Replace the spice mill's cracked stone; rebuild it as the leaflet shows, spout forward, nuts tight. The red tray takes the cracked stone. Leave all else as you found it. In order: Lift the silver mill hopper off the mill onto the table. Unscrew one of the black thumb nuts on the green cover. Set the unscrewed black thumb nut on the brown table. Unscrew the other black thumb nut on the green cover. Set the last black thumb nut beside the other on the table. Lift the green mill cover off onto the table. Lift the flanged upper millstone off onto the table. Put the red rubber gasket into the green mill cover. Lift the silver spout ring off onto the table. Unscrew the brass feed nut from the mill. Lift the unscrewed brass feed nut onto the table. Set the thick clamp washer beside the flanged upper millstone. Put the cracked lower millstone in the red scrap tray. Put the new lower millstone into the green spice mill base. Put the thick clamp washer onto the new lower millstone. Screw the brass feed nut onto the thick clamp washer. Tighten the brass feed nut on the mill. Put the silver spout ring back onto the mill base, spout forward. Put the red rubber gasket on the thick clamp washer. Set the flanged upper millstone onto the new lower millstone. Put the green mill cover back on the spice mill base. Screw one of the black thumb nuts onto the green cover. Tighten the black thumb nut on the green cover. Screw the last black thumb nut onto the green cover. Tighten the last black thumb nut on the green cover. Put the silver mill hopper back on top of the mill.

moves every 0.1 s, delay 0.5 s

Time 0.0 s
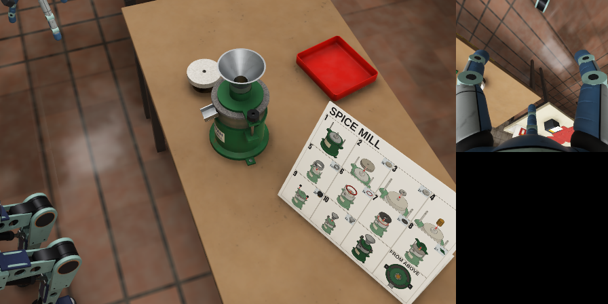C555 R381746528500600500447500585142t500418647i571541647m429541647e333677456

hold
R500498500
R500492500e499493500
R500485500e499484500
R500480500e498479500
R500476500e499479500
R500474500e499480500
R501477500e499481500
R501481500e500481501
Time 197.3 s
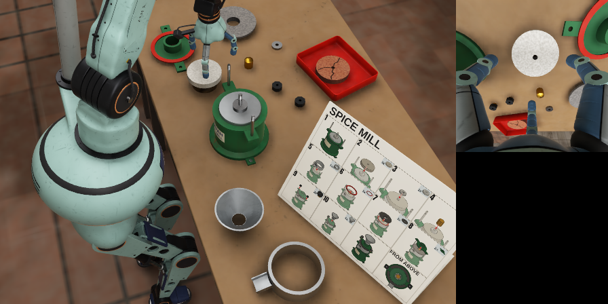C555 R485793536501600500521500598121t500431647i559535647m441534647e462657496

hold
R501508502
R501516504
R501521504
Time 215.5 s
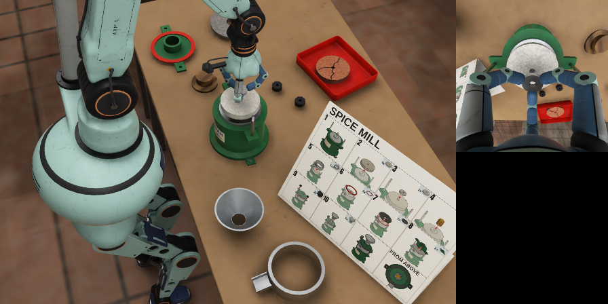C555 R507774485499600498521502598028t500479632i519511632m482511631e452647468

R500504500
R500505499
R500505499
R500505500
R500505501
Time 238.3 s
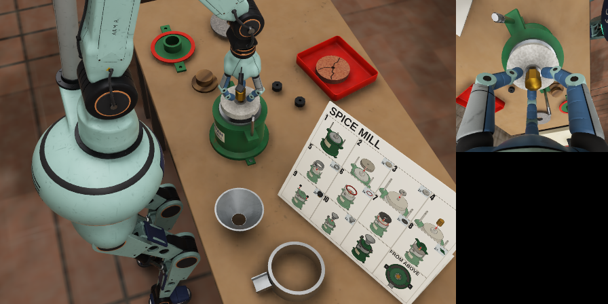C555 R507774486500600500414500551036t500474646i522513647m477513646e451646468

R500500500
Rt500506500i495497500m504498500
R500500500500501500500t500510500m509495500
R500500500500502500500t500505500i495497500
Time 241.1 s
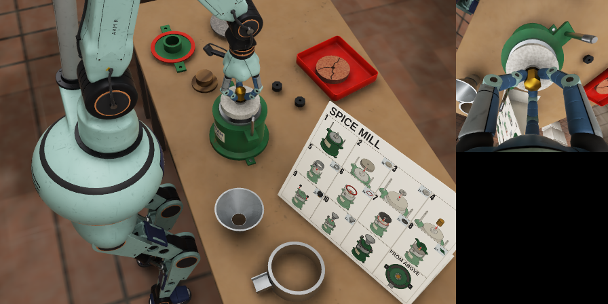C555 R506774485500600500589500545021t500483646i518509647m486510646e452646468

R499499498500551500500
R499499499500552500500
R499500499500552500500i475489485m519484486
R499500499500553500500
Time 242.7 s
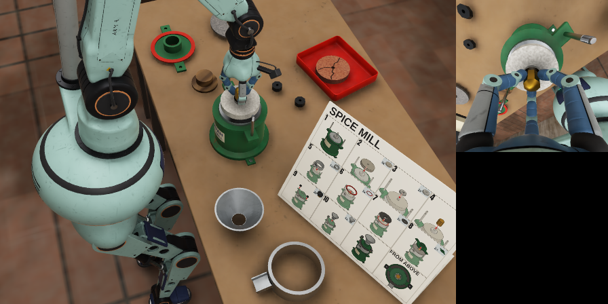C555 R506774485500600500412500452021t500482646i516510646m484508646e452646468

hold
R499499501
hold
hold
R500500500
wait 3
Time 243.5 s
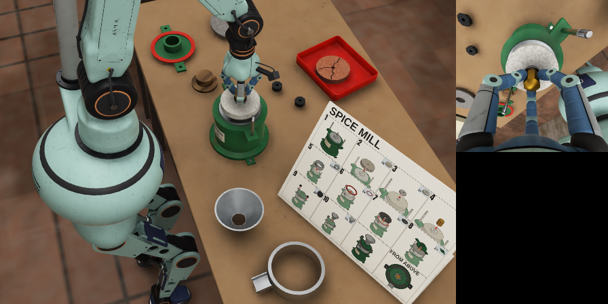C555 R506774485500600500411500455021t500482646i516510646m484508646e452646468

R499499501500499500500t500512494i486492492m514491492
Rt500502499i497498499m503498499
R500499501500498500500t500498500i501501500m499501500
R500499501500495500500t500497500i503502500m497502500
R499499500500479500500t500494500i505503500m495503500
R499499500500461500500t500494500i505502499m495503500
R500500500500452500500t500496500
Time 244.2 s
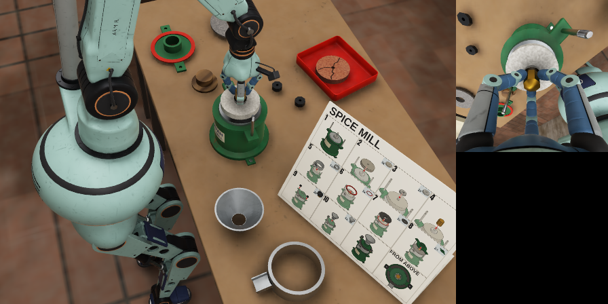C555 R506774485500600500411500454021t500482646i516510646m483508646e452646468

R500500499500448500500i502500500m499502500
R500500499500448500500m500501500
R500500499500448500500
R500500499500448500500
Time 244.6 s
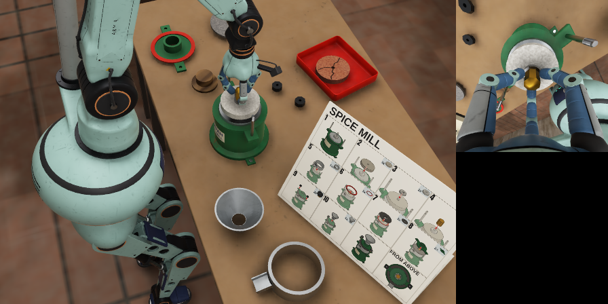C555 R506774486500600500424500435031t500476647i520513647m480511646e451646468

R500500499500448500500
R500500500500448500500
R500500500500448500500
R500500499500448500500
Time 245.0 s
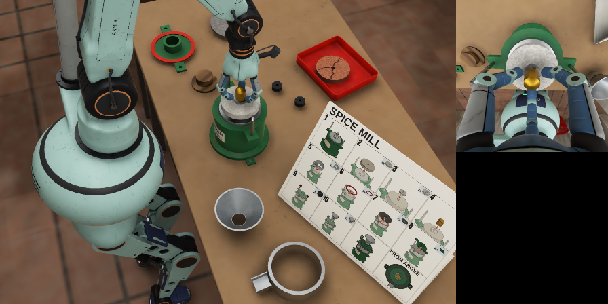C555 R506774485500600500492500400036t500474647i523513646m478513646e451646468

R501500499500447500500
R501500500500448500500
R501500500500447501500
R501500500500448501500
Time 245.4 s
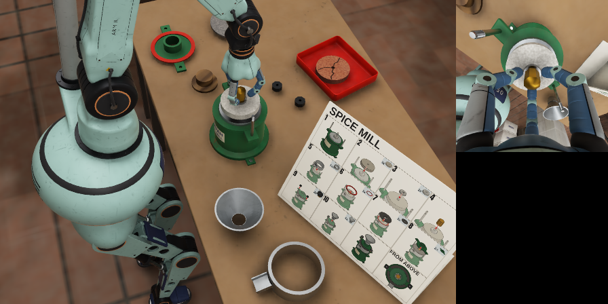C555 R506774485500600500565500424036t500474647i523513646m478513646e451646468

R501500500500449500500
R500500500500448500500
R500500501500448500500
R500500501500448500500
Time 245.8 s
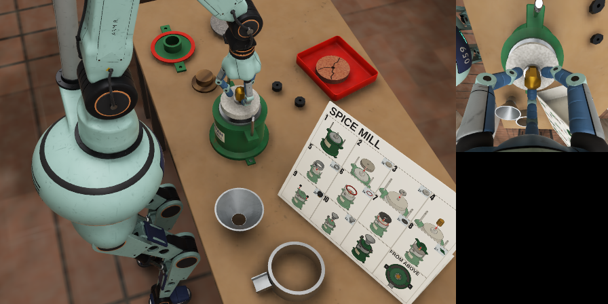C555 R506774485500600500600500494036t500474647i523513646m478513646e451646468

R501500500500448500500
R500500500500448500500
R500500501500448500500
R500500501500447500500
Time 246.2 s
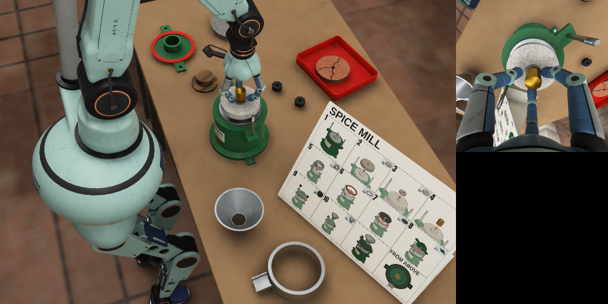C555 R507774485500600500574500567036t500474647i523513646m478513646e452646468

R500500501500448500500
R500500501500449500500
R500500500500448500500
R499500500500448500500
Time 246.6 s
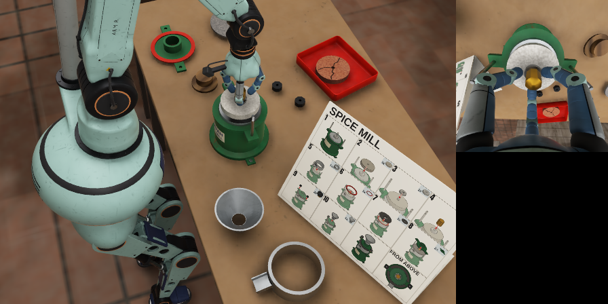C555 R507774485500600500505500600036t500474647i523513646m478513646e452646468

R499500500500448500500
R499500500500448500500
R500500500500452500500
R500500501501470500500
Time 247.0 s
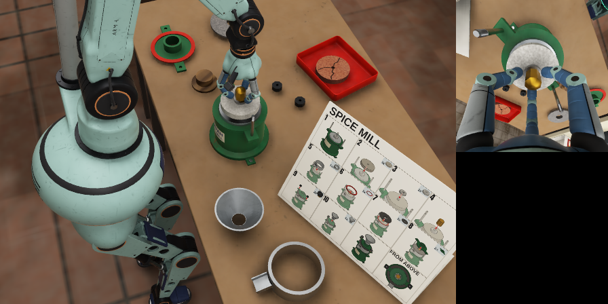C555 R507774486500600500432500573036t500474647i523513646m478513646e452646468

hold
R500500500500499500500
hold
Rt500506500i495497500m505497500
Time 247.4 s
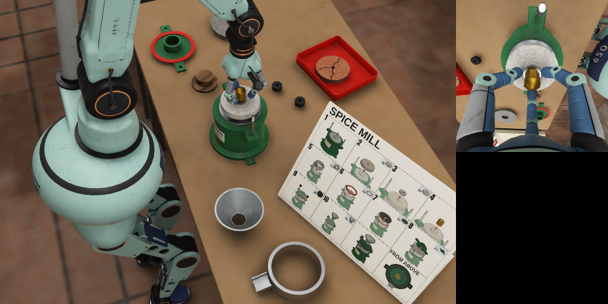C555 R506774486500600500400500504036t500474647i523513646m478513646e452646468

Rt500502499i497499499m502499499
R500500500500501500500t500508497i490494496m510494496
R500500500500502500500t500505500i496498500m504498500
R500500500500502500500t500502501i501500501m502499501
R500500500500502500500t500499500i498499499m502499499
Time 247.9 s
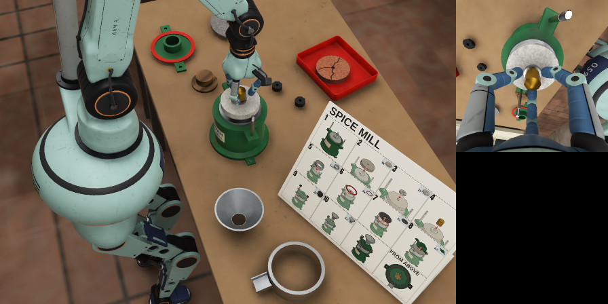C555 R506774486500600500401500486036t500474647i523513646m478513646e452646468

R500501500500505500500t500507496i488493494m511494494
R500500499500521500500t500514493i481489489m518490489
R501500499500538500500t500510496i485492493m514492493
R501500500500547500500t500510495i485493492m514492492
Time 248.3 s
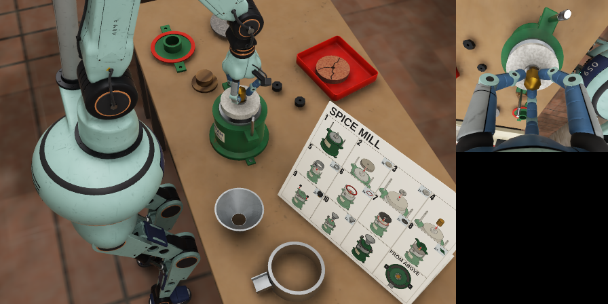C555 R506774486500600500401500488024t500480645i518510645m483510645e452646468

R501499499500551500500t500511494i483491490m516491490
R501500499500552500500t500513493i480490488m518489489
R501500499499553500500t500513493i479489487m520489488
R501499499499553500500m519489488
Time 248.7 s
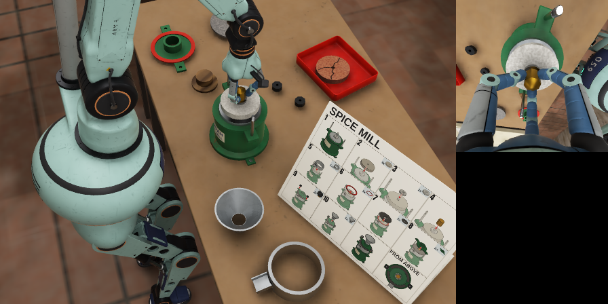C555 R506774486500600500400500503021t500481645i517509645m484509645e452646468

R500499499500552500500
R500499499500552500500
R501499499500552500500
R500499499500552500500
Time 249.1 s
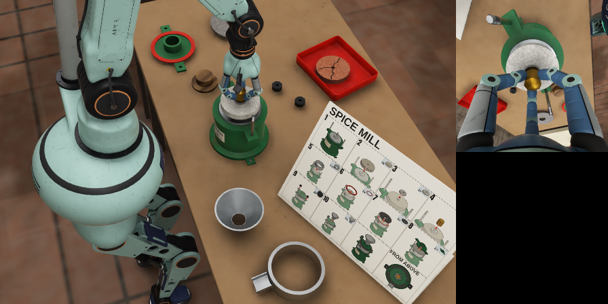C555 R507774486500600500429500570021t500482644i517509645m484509645e452646468

R500499499500552500500
R500499499500552500500
R500499499500553500500
R500499499500553500500
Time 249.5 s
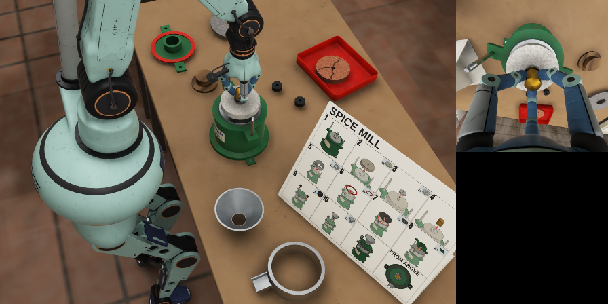C555 R507774485500600500500500600020t500482644i517509645m485509645e452646468

R500499499500553500500
R499499499500552500500
R499499499500552500500
R499499499500552500500
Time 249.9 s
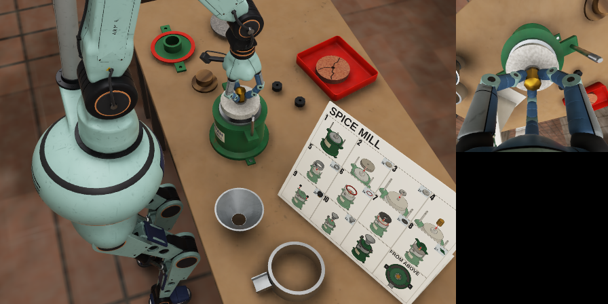C555 R507774485500600500571500570020t500482644i517509645m485509644e452646468

R499499500500553500500
R500499500500552500500
R500499500500552500500
R500499500500552500500t500514493i478491487m518490489
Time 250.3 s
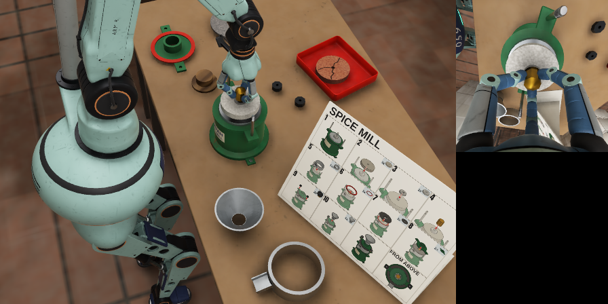C555 R506774485500600500600500498020t500482645i517509645m485509644e452646468

R500499500500553500500
R500499500500552500500
R500499500500552500500
R500499500500552500500
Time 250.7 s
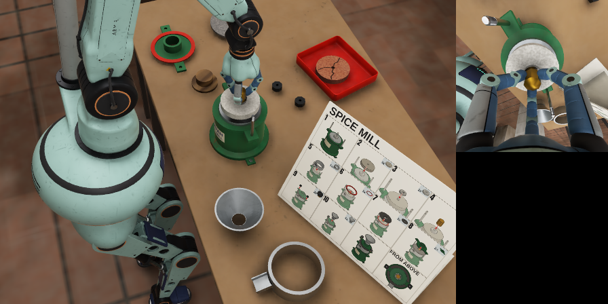C555 R506774485500600500568500427020t500481645i517508645m485508644e452646468

R500499500500552500500
R501499500500551500500
R501499500500548500500
R500499500500530500500
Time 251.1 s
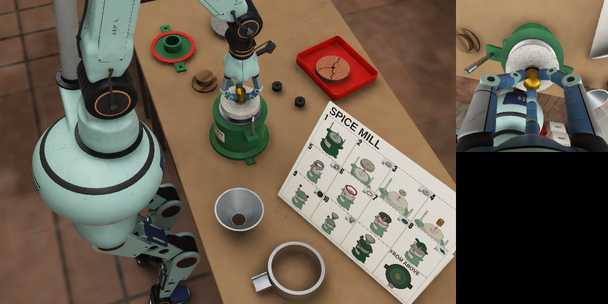C555 R506774485500600500496500400020t500481645i517509645m485508644e452646468

hold
hold
R500499500500500500500
Rt500511495i484492491m515493492
